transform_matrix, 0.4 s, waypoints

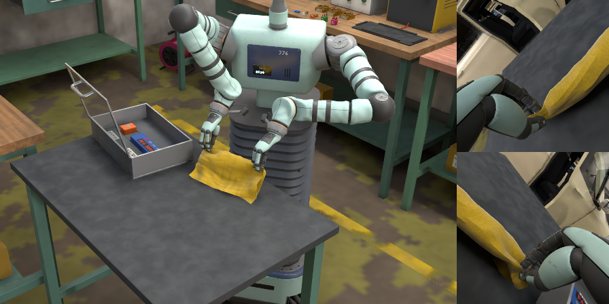R 405 -156 902, 13 -5 -99, 91 -40 14, 0, tips 13 33 104, 19 44 105, 3 43 104. L 487 31 902, 13 -6 -99, -91 40 -14, 1, tips 13 -35 103, 18 -47 104, 3 -50 105. Base. Camera 2043 291 1865, -84 -20 -50, -23 97 1
right matrix: 0.399 0.907 0.131 0.405 0.917 -0.396 -0.055 -0.156 0.002 0.142 -0.990 0.902; gripper: 0.000; thumb: 0.013 0.033 0.104; index: 0.019 0.044 0.105; middle: 0.003 0.043 0.104
left matrix: -0.403 -0.906 0.128 0.487 -0.915 0.399 -0.055 0.031 -0.001 -0.140 -0.990 0.902; gripper: 0.001; thumb: 0.013 -0.035 0.103; index: 0.018 -0.047 0.104; middle: 0.003 -0.050 0.105
base: 0.000 0.000 0.000

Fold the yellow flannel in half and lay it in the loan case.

right matrix: 0.423 0.893 0.154 0.407 0.906 -0.417 -0.068 -0.150 0.004 0.169 -0.986 0.964; thumb: 0.014 0.042 0.101; index: 0.017 0.037 0.102; middle: 0.004 0.042 0.103
left matrix: -0.425 -0.893 0.149 0.492 -0.905 0.419 -0.067 0.035 -0.002 -0.164 -0.986 0.964; gripper: 0.000; thumb: 0.014 -0.041 0.101; index: 0.017 -0.042 0.102; middle: 0.003 -0.048 0.103
